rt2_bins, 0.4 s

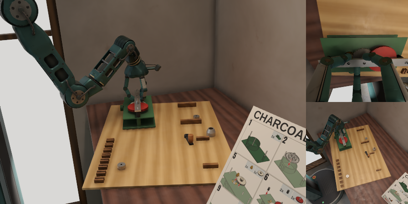R 469 145 91, 1 -3 -100, -66 -75 2, 33, tips 0 -25 153, 22 13 153, -20 12 153. Base. Camera 241 -1107 562, 21 91 -37, 97 -25 -5

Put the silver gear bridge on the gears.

0 128 128 126 128 128 128 195 128 124 129 134 132 130 116 134 133 128 128 128
